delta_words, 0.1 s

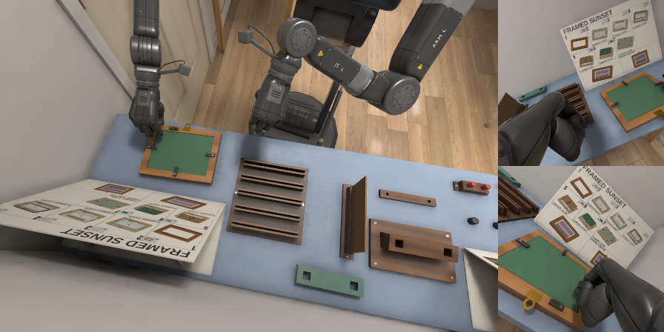R -266 637 345, -3 98 -21, -14 -21 -97, 0, tips 21 44 80, 18 48 125, 6 44 74, -10 40 66, -22 39 60. L 13 549 331, -30 95 4, 14 0 99, 0, tips 21 -44 80, 17 -48 124, 6 -44 74, -10 -40 67, -23 -39 60. Base. Camera 1446, 1 94 35, 100 -1 0

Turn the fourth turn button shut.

R right 24 away 30 tipaway 0t500500500i500500500m500500500r500500501l500500500 L right 1t501500500i500499501m500500500r500500500l500500500 B500500500
